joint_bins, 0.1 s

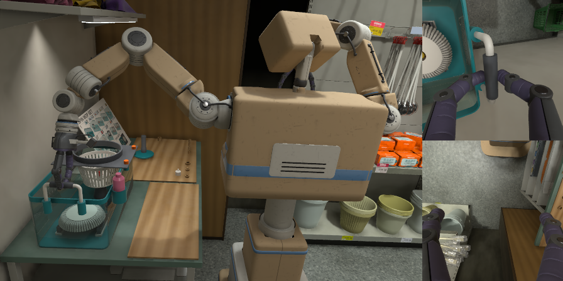R joints 155 -12 -143 65 -69 83 58, 390 -119 473, 0 0 -100, 0 100 0, 126, tips 0 -74 146, 0 74 147. L joints 146 42 80 103 23 33 95, -84 680 247, -38 3 -92, -92 2 38, 11, tips 0 12 145, 0 -15 146. Torso joints 524. Base. Camera -864 329 711, 93 -8 -37, -5 -100 7

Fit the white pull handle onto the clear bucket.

128 128 128 128 128 128 128 255 128 128 128 128 128 128 128 129 128 128 128 127 128 0 128 128 128 128 128 128 128 128 128 128
